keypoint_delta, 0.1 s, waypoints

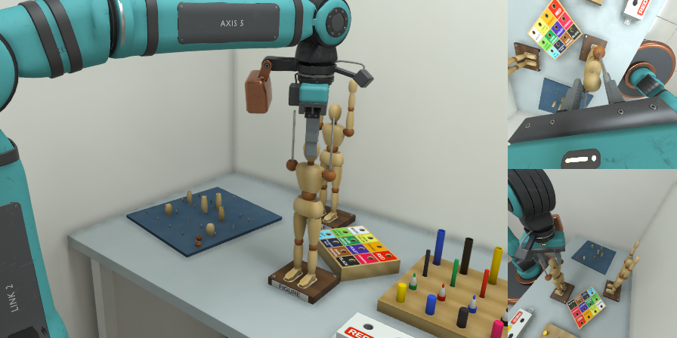R 111 282 895, 0 100 0, -17 0 -99, 39. Camera 577, 1 34 94, 100 -2 0

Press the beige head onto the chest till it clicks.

R500500500
